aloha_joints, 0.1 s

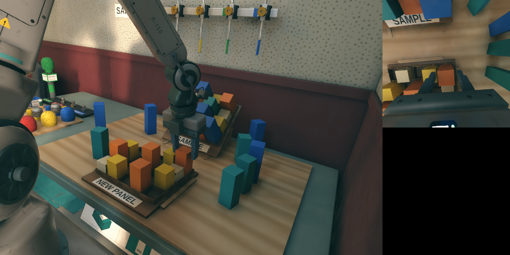R joints -30 28 -36 124 35 28 -31, 501 2 93, 15 0 -99, 0 -100 0, 54. Torso joints 524. Base. Camera 10 -317 408, 79 49 -38, 55 -83 7
[-0.528, 0.484, -0.621, 2.161, 0.618, 0.496, -0.548, 0.49, 0.524, 0.000, 0.000, 0.000]

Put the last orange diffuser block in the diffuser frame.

[-0.528, 0.485, -0.621, 2.161, 0.618, 0.495, -0.548, 0.50, 0.524, 0.000, 0.000, 0.000]
